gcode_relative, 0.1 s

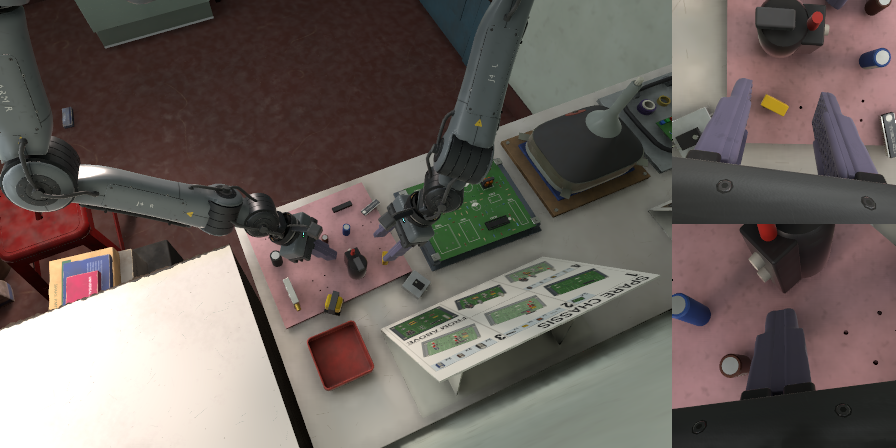R 367 9 30, 44 49 -75, 74 -67 -1, 0. L 438 110 95, -12 -41 -90, -96 27 0, 47. Base. Camera 697 -187 970, -37 24 -90, 55 84 0

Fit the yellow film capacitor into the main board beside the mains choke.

T1 G91 G1 X0.0 Y0.0 Z0.0 A0.0 B0.0 C0.0 S0.3
T2 G91 G1 X1.2 Y0.4 Z-0.3 A0.6 B-0.3 C5.6 S42.5
